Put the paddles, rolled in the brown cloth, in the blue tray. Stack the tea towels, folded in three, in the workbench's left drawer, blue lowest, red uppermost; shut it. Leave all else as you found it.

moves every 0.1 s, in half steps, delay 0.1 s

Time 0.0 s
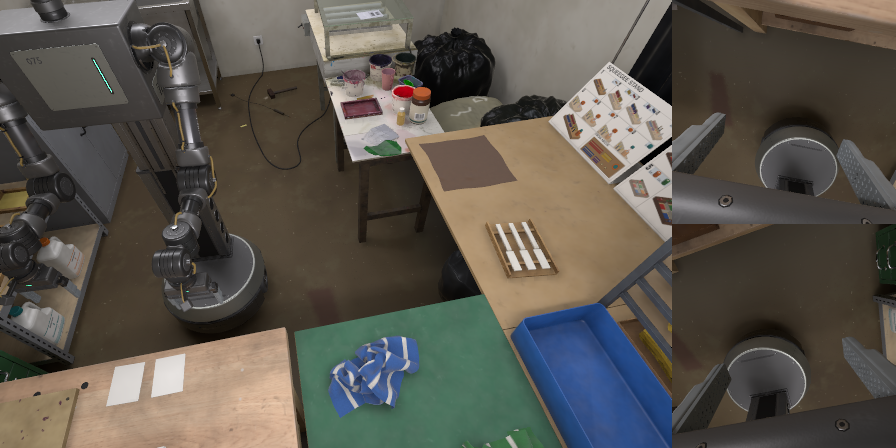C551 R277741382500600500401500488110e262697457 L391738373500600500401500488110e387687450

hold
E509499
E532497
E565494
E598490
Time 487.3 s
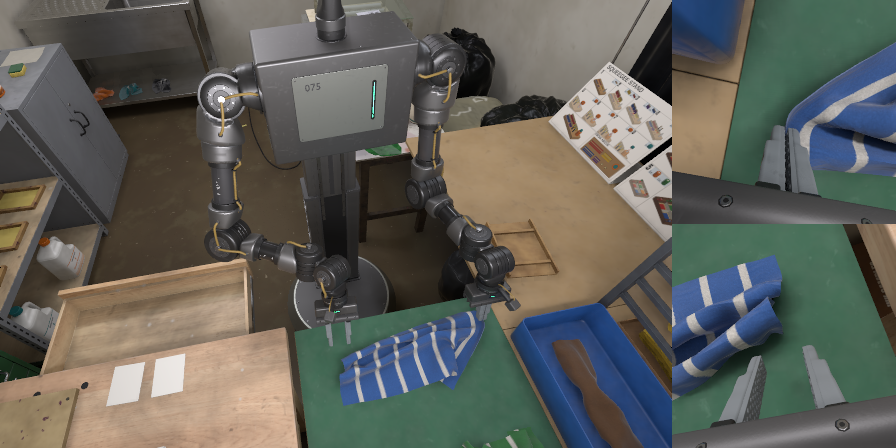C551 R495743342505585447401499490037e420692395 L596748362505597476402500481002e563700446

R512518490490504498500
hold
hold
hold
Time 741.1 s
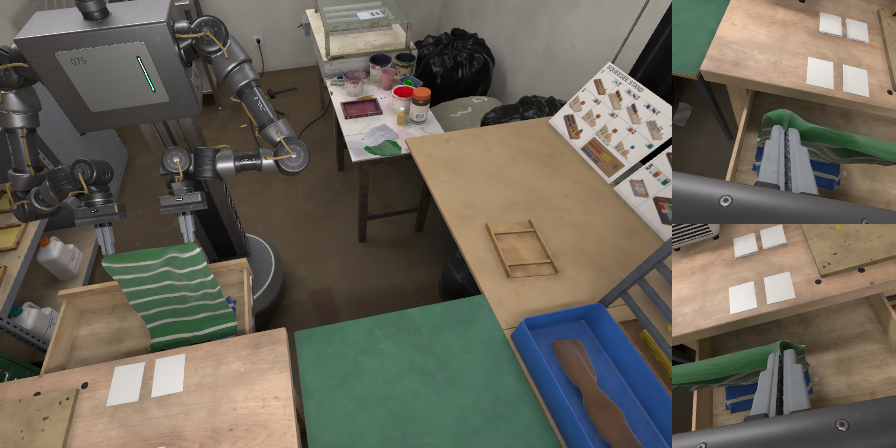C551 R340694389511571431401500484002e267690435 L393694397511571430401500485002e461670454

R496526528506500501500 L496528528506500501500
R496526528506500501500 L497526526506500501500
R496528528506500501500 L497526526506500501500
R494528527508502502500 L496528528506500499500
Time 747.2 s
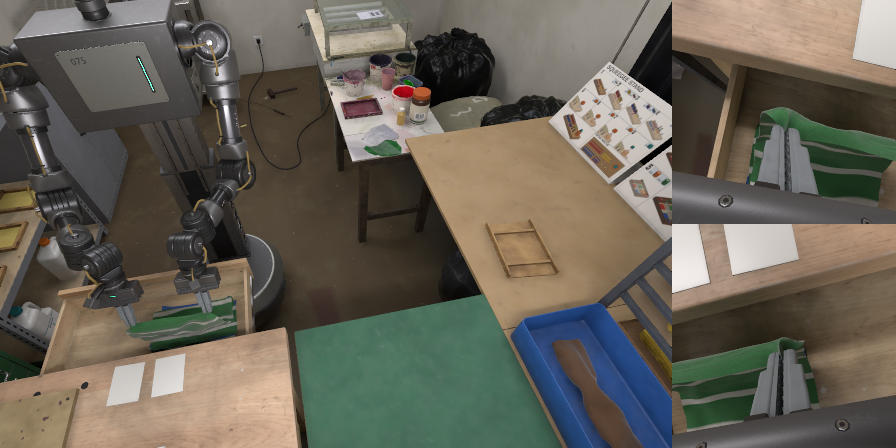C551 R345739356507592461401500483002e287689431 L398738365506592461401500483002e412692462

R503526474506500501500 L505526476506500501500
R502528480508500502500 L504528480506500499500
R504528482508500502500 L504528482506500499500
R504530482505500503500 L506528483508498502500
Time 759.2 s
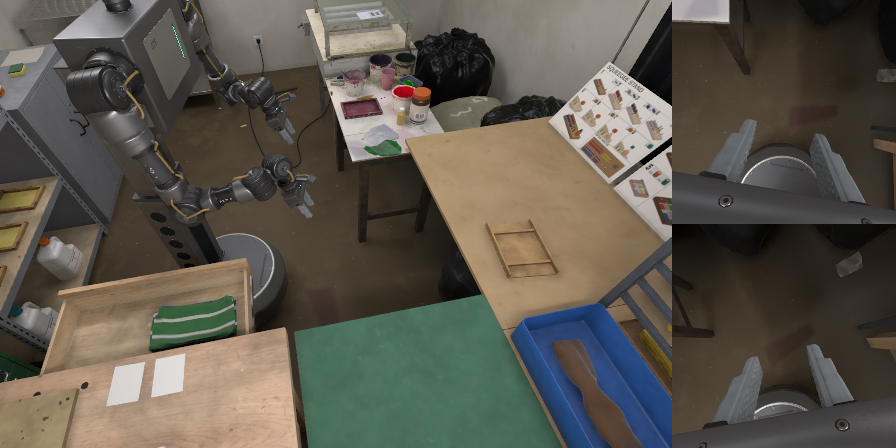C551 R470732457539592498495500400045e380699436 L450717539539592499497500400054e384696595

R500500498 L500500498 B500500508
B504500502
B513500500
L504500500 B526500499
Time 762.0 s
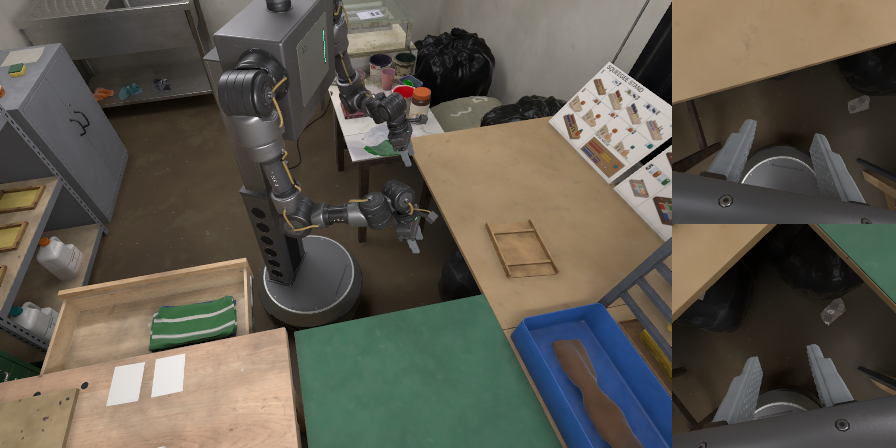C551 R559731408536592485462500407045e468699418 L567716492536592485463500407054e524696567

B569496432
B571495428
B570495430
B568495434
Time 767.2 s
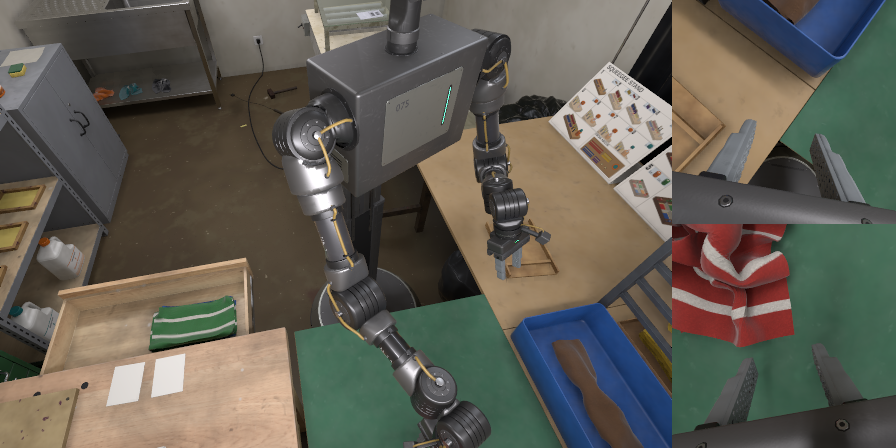C551 R543742276486599494460500592054e505682343 L612716381522592468418500443054e617696468

R498500496500506500500
hold
hold
R492518501
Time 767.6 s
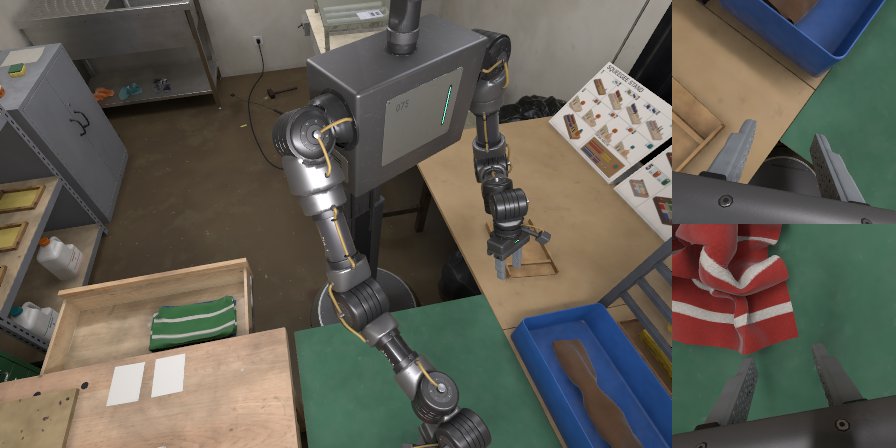C551 R543742275486599495466500594054e507681342 L612716381522592468418500443054e617696468

R484538501
R482548502500502500500
R483544503
R490530503
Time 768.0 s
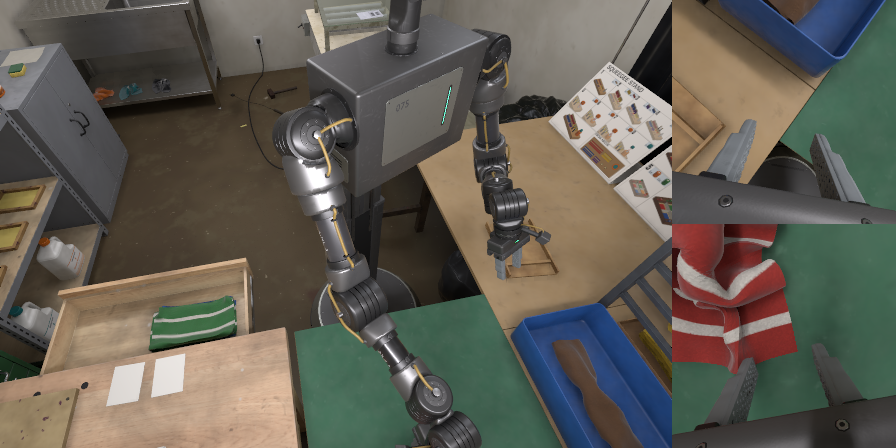C551 R539751276486599495466500594054e506681342 L612716381522592468418500443054e617696468

R496516502
R500508500
R500508500
hold
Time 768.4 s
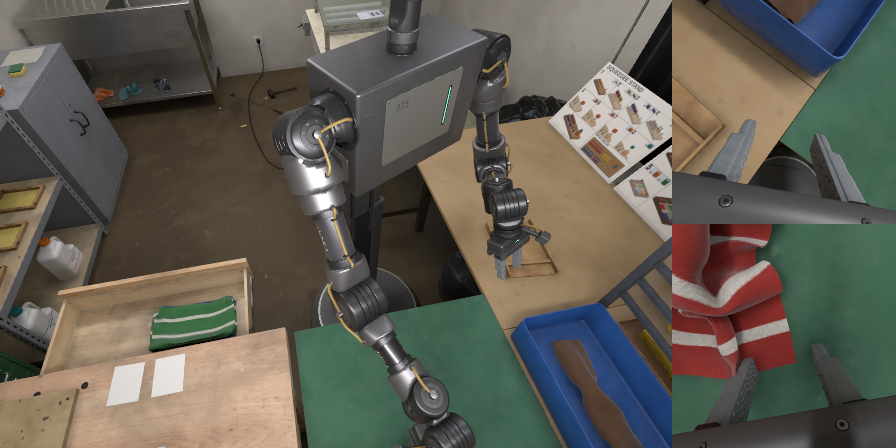C551 R539753276486599495467500594054e506681342 L612716381522592468418500443054e617696468

hold
hold
R501506498502500501492
R502506494502500501485
R504506491
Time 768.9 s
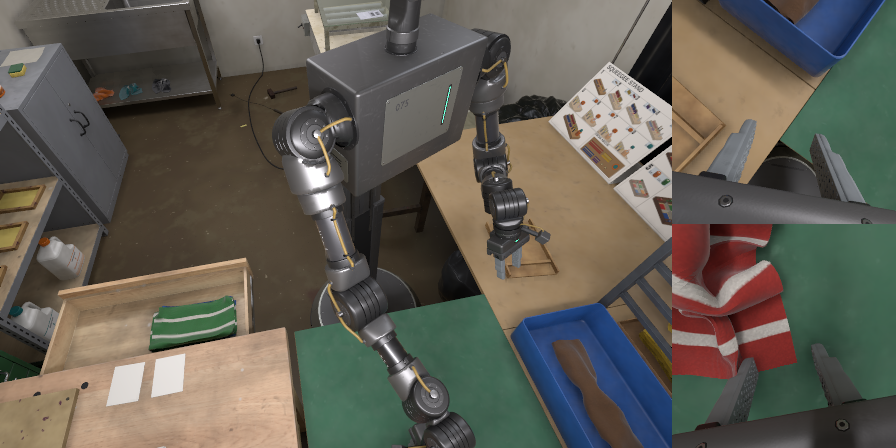C551 R539753275486599494467501594047e506681342 L612716381522592468418500443054e617696468

R503506492502500501487
R502506497
R502506497502498501495
R502508494
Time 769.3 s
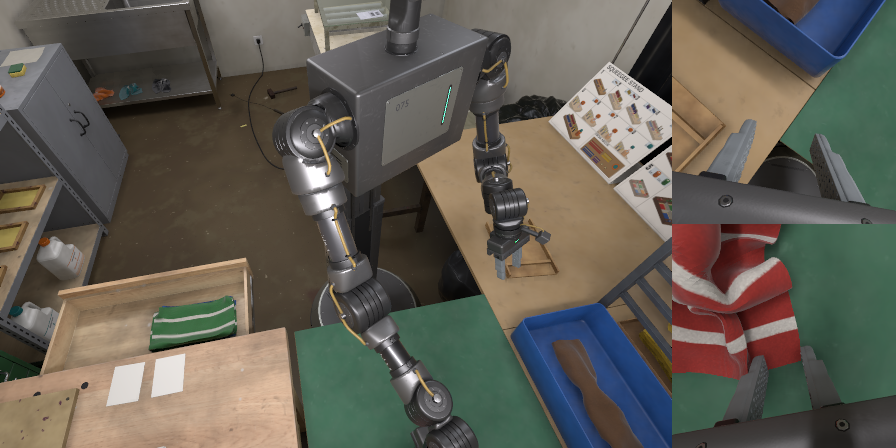C551 R540753274486599494467501594029e507680340 L612716381522592468418500443054e617696468

R501506496501500498495
R502506494
R501506496502500501496
R502506494
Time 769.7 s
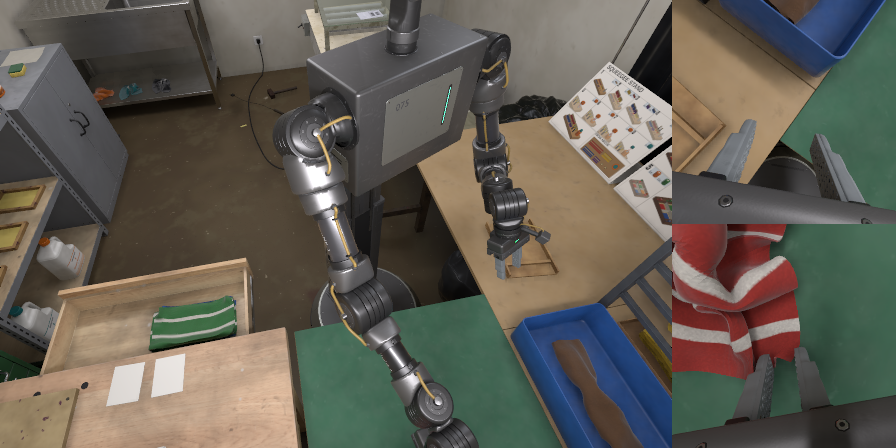C551 R540753272487599494466501594019e508679339 L612716381522592468418500443054e617696468

R500506497502500501495
R501504496
R500504497500500500493
R501504496500500500493
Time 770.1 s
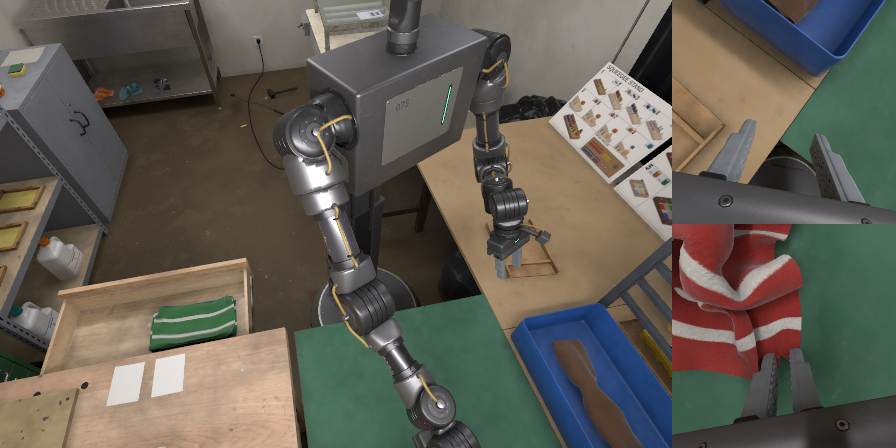C551 R541753272486599495466500594007e509677338 L612716381522592468418500443054e617696468

R501502496
R501502496
R501502498500500500495
R505496503
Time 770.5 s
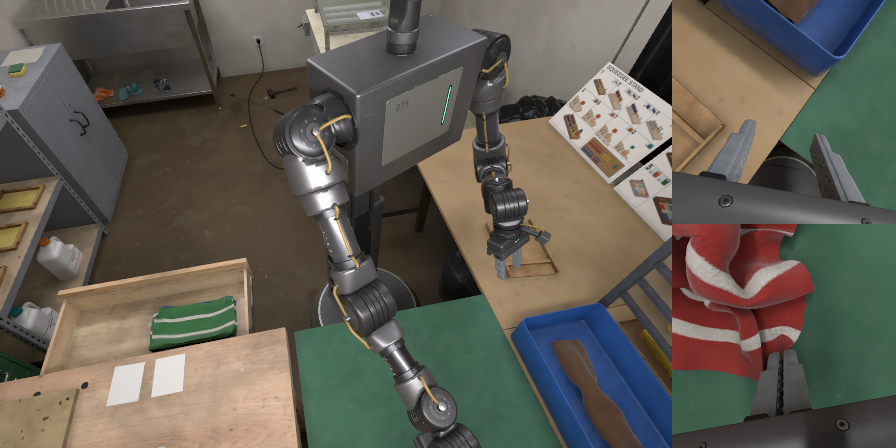C551 R541753271486599495466500594002e510676337 L612716381522592468418500443054e617696468

R506490509
R508486510
R508486510
R505492506
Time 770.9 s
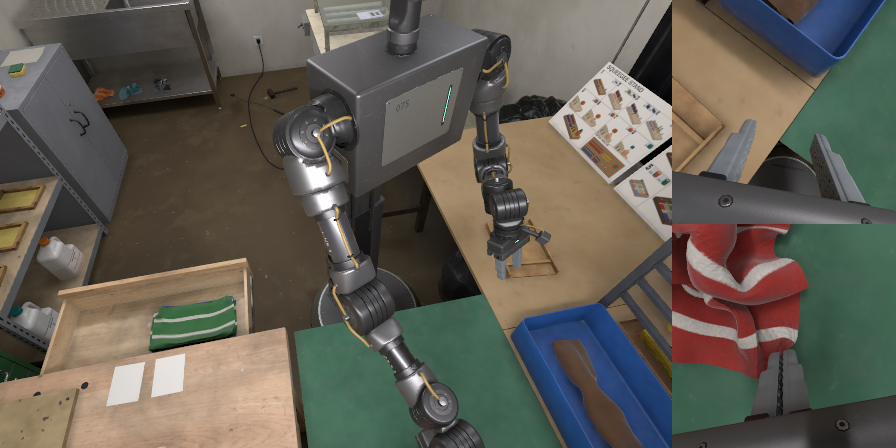C551 R542751273486599495466500594002e509678339 L612716381522592468418500443054e617696468

hold
hold
hold
hold
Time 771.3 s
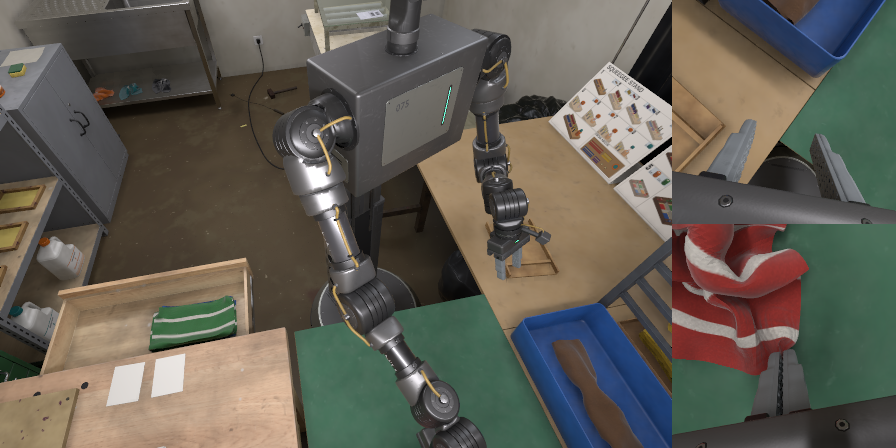C551 R543751273486599495466500594002e509678339 L612716381522592468418500443054e617696468

hold
R511500520
R522500538
R527500546
R525498544
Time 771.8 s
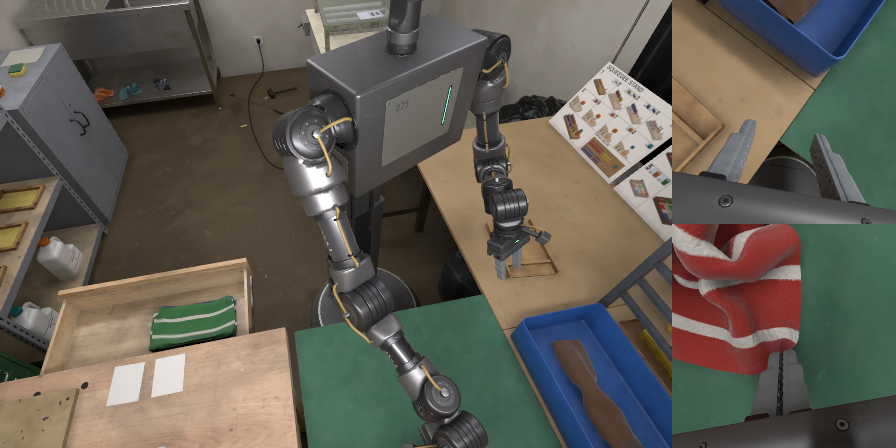C551 R545751277486599495466500594002e509680342 L612716381522592468418500443054e617696468

R525500544
R525500544
R526500543
R526500543
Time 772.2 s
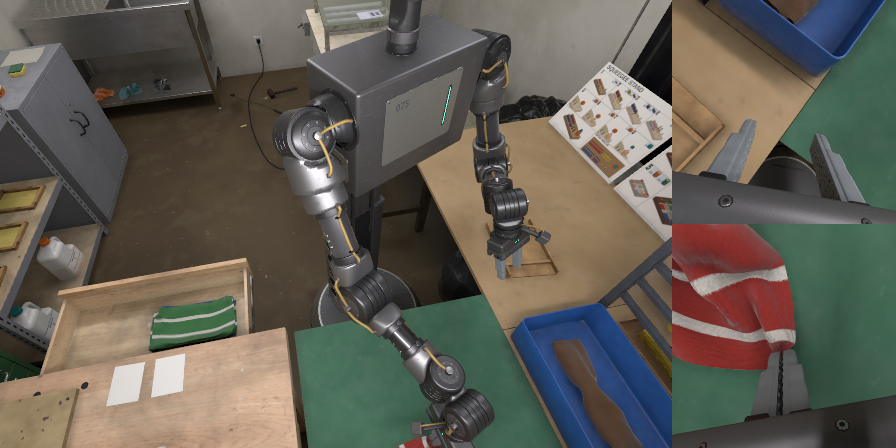C551 R551750287486599495466500594002e509684349 L612716381522592468418500443054e617696468

R525500544
R524500546
R524500546500496500500
R521500547500494500500
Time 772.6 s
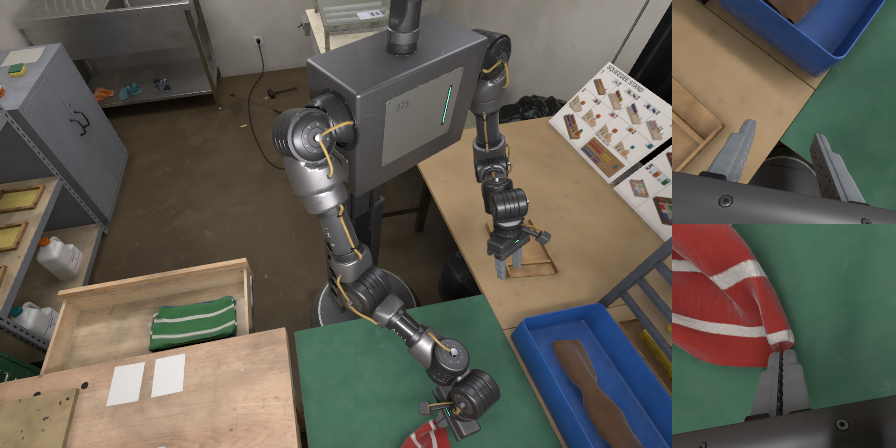C551 R556750296486599495466500594002e510687354 L612716381522592468418500443054e617696468

R518500547500494500500
R519500550500494500500
R519500550502494501500
R519500550503494500500
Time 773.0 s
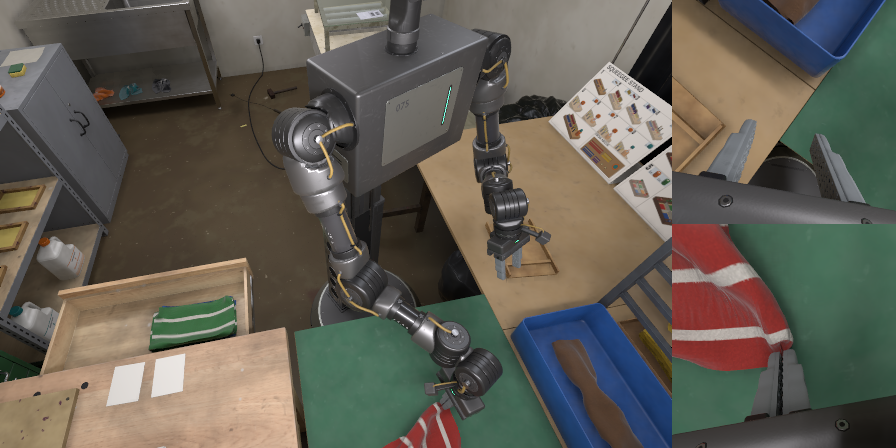C551 R560750307486599494462501593002e508690359 L612716381522592468418500443054e617696468

R520500548501492498500
R520500548500492500500
R517500549500494500500
R519500550500494500500
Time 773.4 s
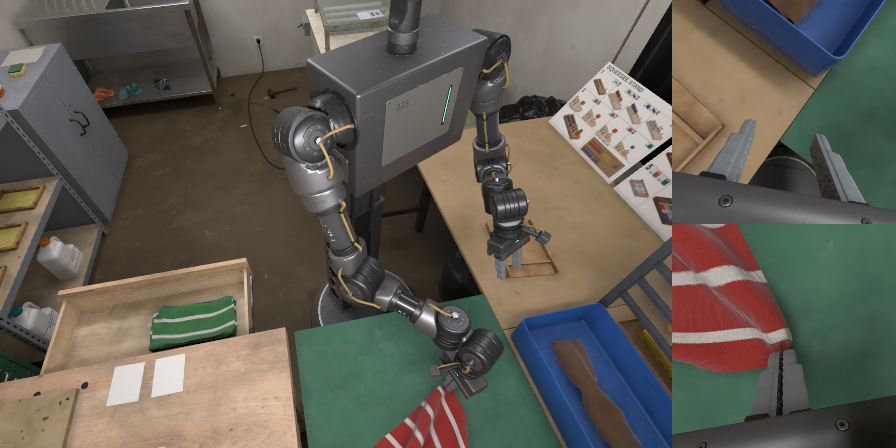C551 R565750318486599493457500590002e508692365 L612716381522592468418500443054e617696468

R520500548500494500500
R518500544502494501500
R509502529
R503500510501498498500
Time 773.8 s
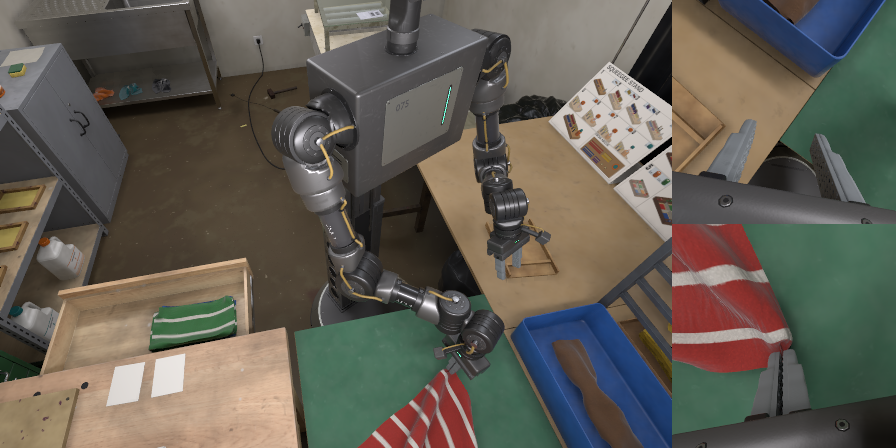C551 R569750328486599493453500588002e508693367 L612716381522592468418500443054e617696468

hold
hold
R482496505500494500500
R465494512499488502500
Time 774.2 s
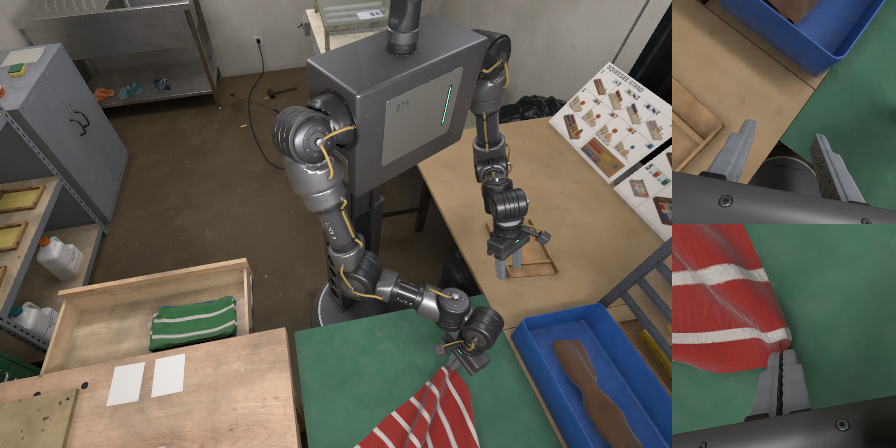C551 R569750329487599493452500588002e506694368 L612716381522592468418500443054e617696468

R455494515500486500500
R454492514500488500500
R455492512500488500500
R458494512502486501500
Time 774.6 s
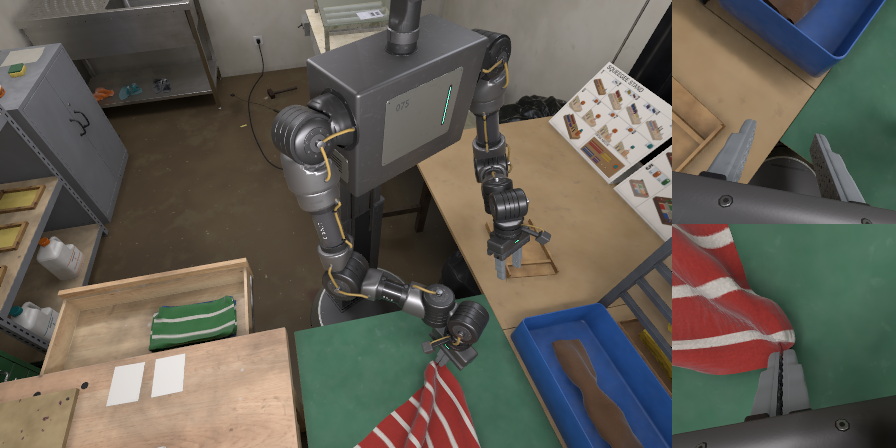C551 R560749331488599491445501583002e498696370 L612716381522592468418500443054e617696468

R459494513502486501500
R456494513499488502500
R456494513500488500500
R456494511500488500500
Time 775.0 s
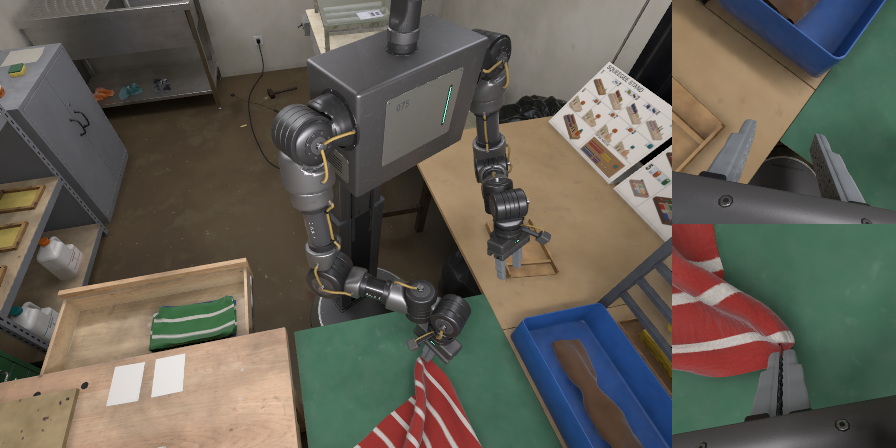C551 R551747334489599490437500577002e487698372 L612717381522592468418500443054e617696468

R453494508500486500500
R451496504500484500500
R450498502502484501500
R448498500500484503500
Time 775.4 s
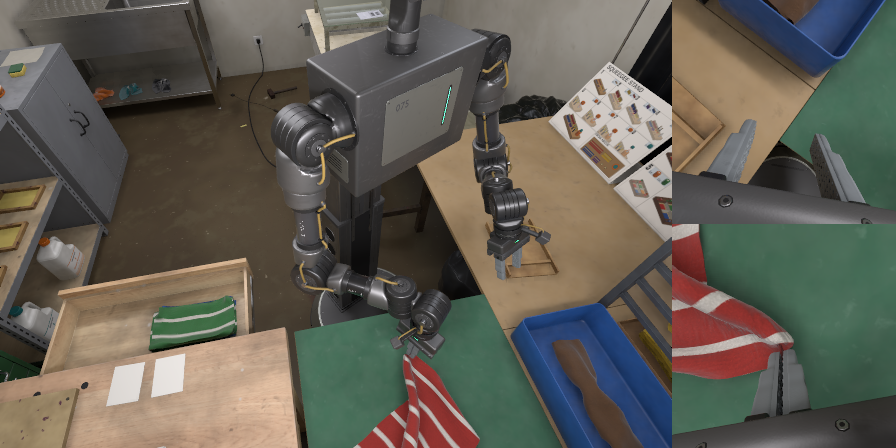C551 R541746336490599489429501570002e477699376 L612716381522592468418500443054e617696468

R450498502499484502500
R448500500500484500500
R448498500500484500500
R450498502500484500500
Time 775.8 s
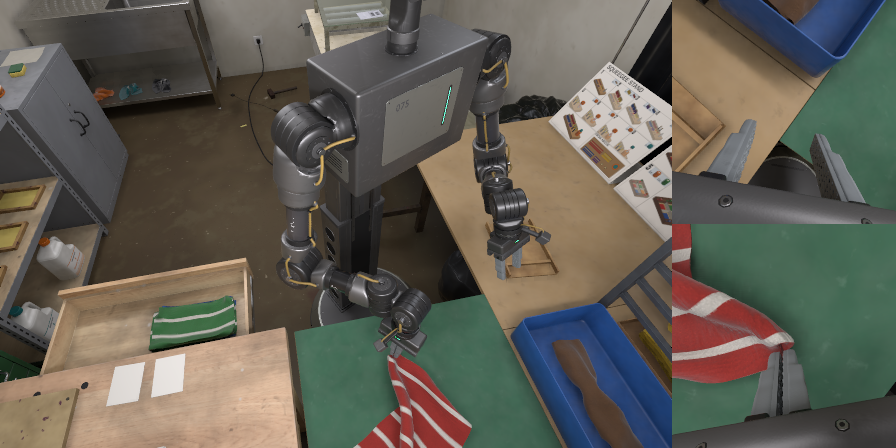C551 R530746336491599488421500561002e468699381 L612716381522592468418500443054e617696468

R451498500500486500500
R454498499500486500500
R470498501
R490500500
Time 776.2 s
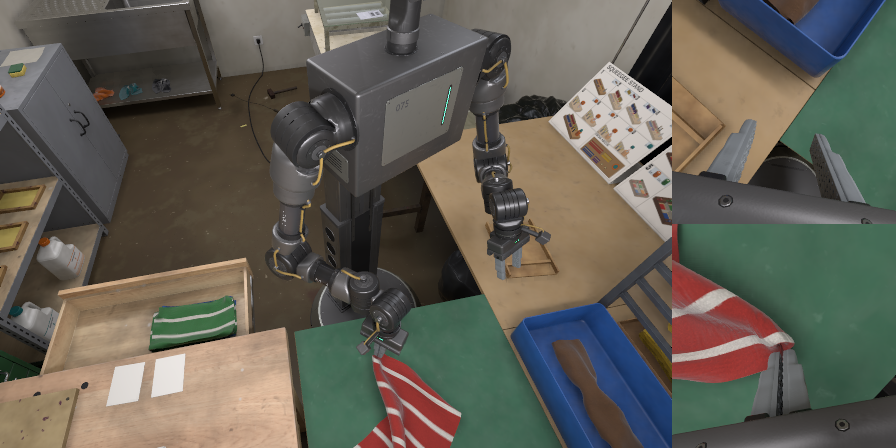C551 R519745336493599488414500551002e460699388 L612716381522592468418500443054e617696468

R500500500499500502500
hold
R500500500
hold
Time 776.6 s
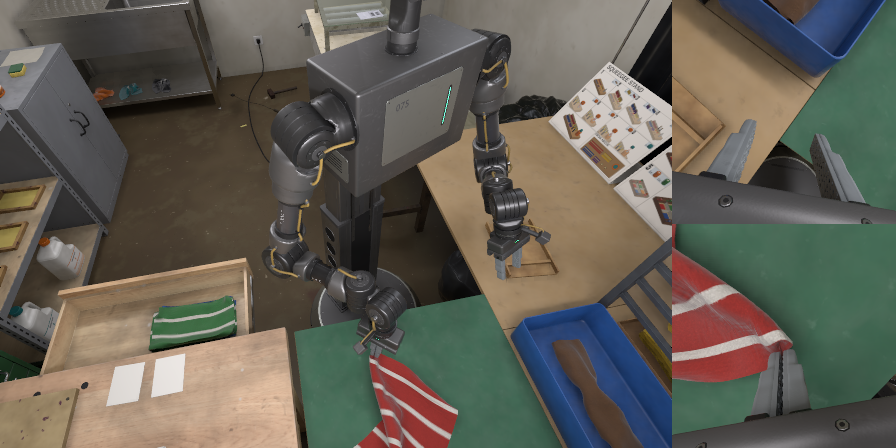C551 R518745336492599487414500551002e459699387 L612717381522592468418500443054e617696468

hold
hold
hold
R503500500500498500500 B500500499
R504500501 L498500499 B500500497
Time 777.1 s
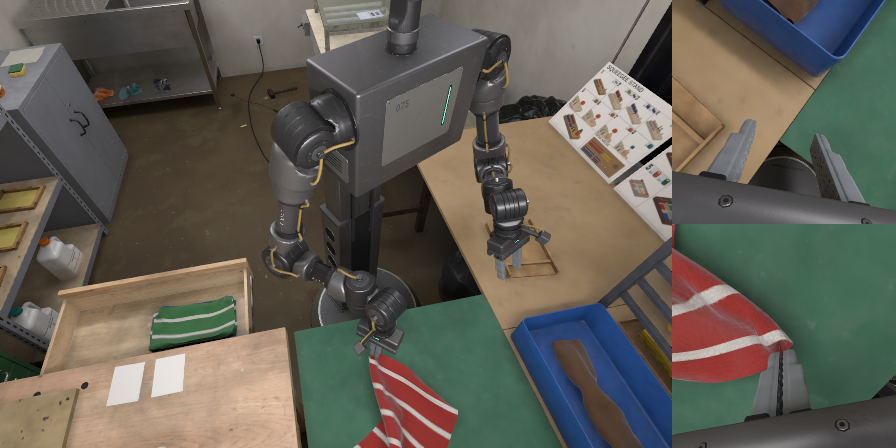C551 R518745336492599487414500550002e459699388 L612716381522592468418500443054e617696467

R504500501 L496500495500502500500 B500500494
R506500499 L495500494 B500500492
R507500497500498500500 L495500494500502500500 B500500490
R510500500500496500500 L496500495 B500500489
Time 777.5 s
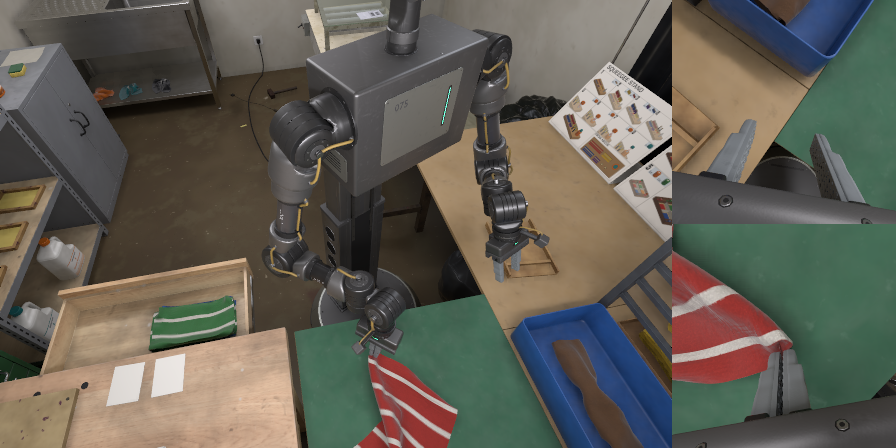C551 R517745336492599487414500551002e458699388 L610717378521592467416500446054e617696464

R514500500500496500500 L496500495500502500500 B500500487
R519500500500496500500 L496500495 B500500485
R520500499500494500500 L496500495 B500500483
R520500498501494498500 L495498497500502500500 B500500482
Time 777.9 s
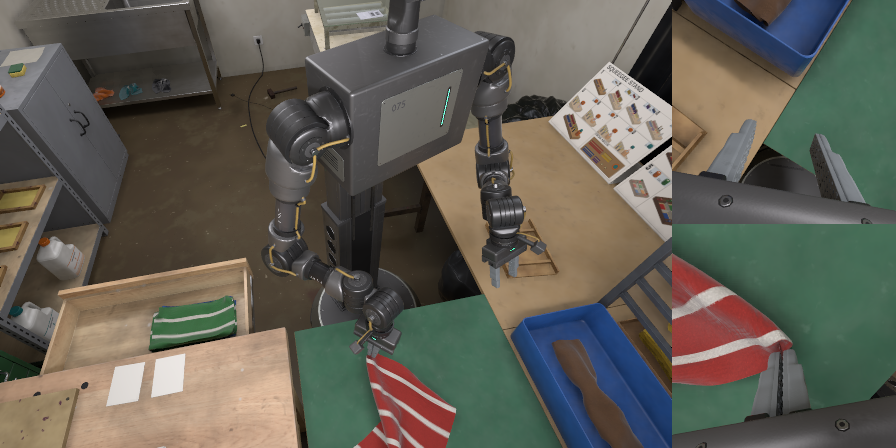C551 R516745336492599487415500552002e458699389 L606717374519592466413500450054e617696461

R524500498501494498500 L495498497 B500500481
R528498500500492500500 L497500498 B500500480
R529498498500492500500 B500500479
R530500499500492500500 L497500496500502500500 B500500478
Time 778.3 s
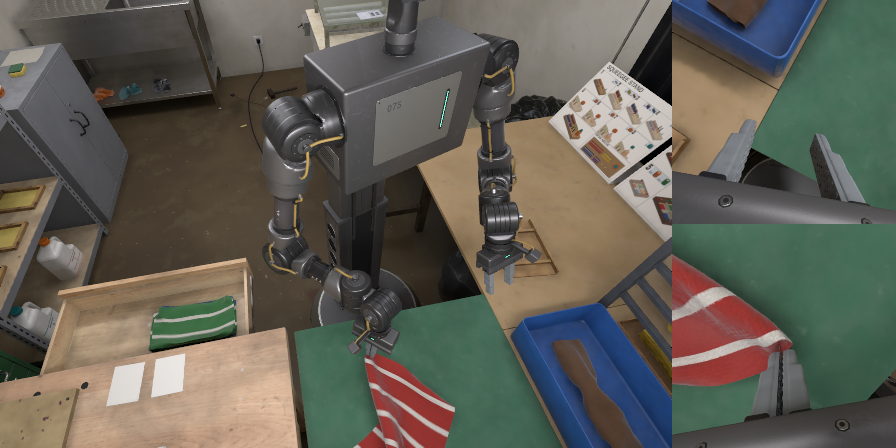C551 R514745336492599487415500553002e458700391 L601716368517592465410500457054e618697453

R530500498500492500500 B500500477
R532500498500492500500 L496500498 B500500477
R535500497500490500500 L498500499 B500500477
R536500499500490500500 B500500476
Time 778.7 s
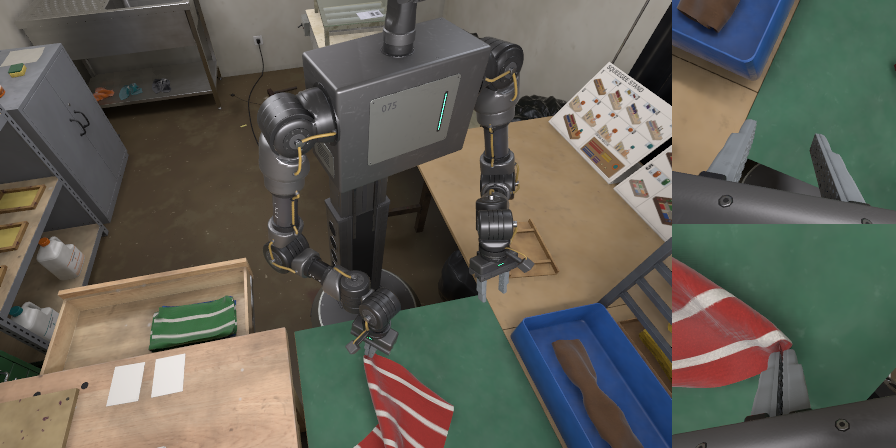C551 R514745336492599487415500553002e459700392 L594716362514592464407500464054e617697446

R536498498501490498500 L500500500 B500500476
R536500498501490498500 L498500499 B500500476
R536500497500492500500 B500500476
R536498496498492499500 B500500477
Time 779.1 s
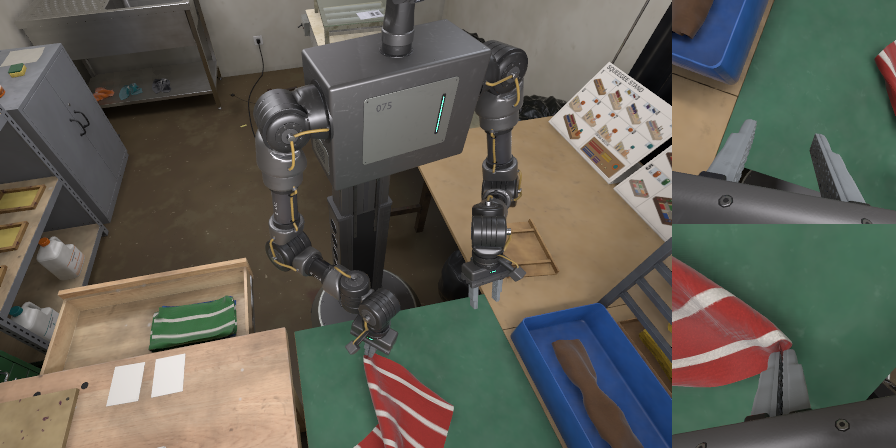C551 R514745337492599488415500553002e460700394 L588716357512592463405500470054e617697440

R537500498500490500500 L502500501 B500500478
R536500499500490500500 B500500478
R534500498500490500500 L501500503 B500500479
R532500497500492500500 L501500502 B500500480
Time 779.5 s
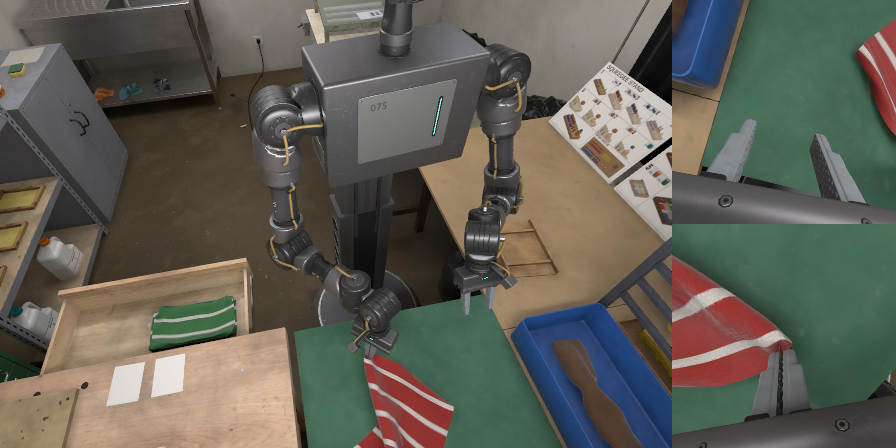C551 R514745337492599487415500553002e461700395 L583716353509592462403500476054e617697434

R532498497500492500500 L503500503 B500500481
R531498500500492500500 B500500482
R529500499500492498500 L503500503500498500500 B500500484
R527500498500492498500 L505500503 B500500486
